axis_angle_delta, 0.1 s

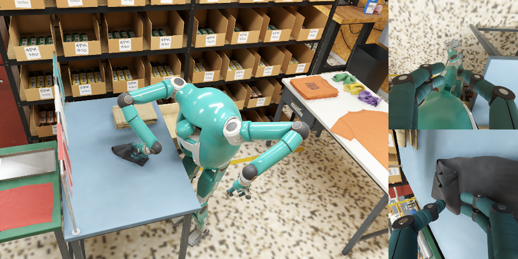R 354 -232 849, 16 -75 -64, -15 62 -77, 23, tips 0 -21 145, 12 19 146, -12 19 146. L 162 415 961, -11 -23 -97, 91 -41 0, 27, tips 0 23 146, 12 -21 147, -12 -21 147. Base. Camera 1125 980 2279, -55 -52 -65, -74 66 10

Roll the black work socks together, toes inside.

right position: -0.2 0.8 1.1; rotation: 0.98 0.20 -0.05 6.4; gripper: 2.3; thumb: 0.0 -0.1 0.0; index: 0.0 0.1 0.0; middle: 0.0 0.1 0.0
left position: 0.0 0.0 0.0; rotation: 0.40 -0.60 -0.69 0.2; index: 0.0 0.0 0.0; middle: 0.0 0.0 0.0
